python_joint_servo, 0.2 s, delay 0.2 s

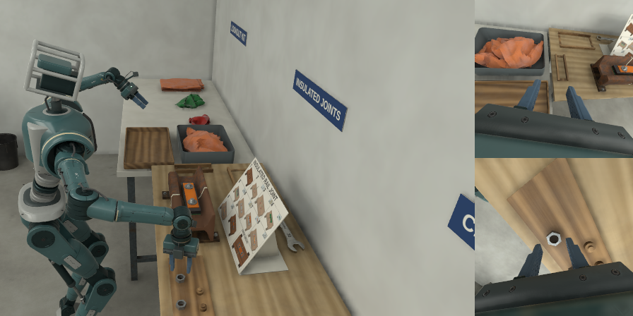R joints 76 91 -88 79 -87 78 -71, 350 -622 62, 1 0 -100, 85 -52 1, 46. L joints 72 88 -44 125 -85 66 15, 440 309 320, 67 -32 -66, -43 -90 1, 50. Torso joints 395. Base. Camera 17 -1610 1018, 41 80 -45, 91 -41 9
right.servo_j([1.334, 1.588, -1.531, 1.376, -1.527, 1.368, -1.236])
right.gripper.move(0.046)
left.servo_j([1.250, 1.534, -0.760, 2.180, -1.490, 1.155, 0.261])
left.gripper.move(0.050)
torso.move(0.395)
base.move(0.000, 0.000, 0.000)

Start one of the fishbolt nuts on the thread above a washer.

right.servo_j([1.313, 1.579, -1.546, 1.366, -1.520, 1.331, -1.237])
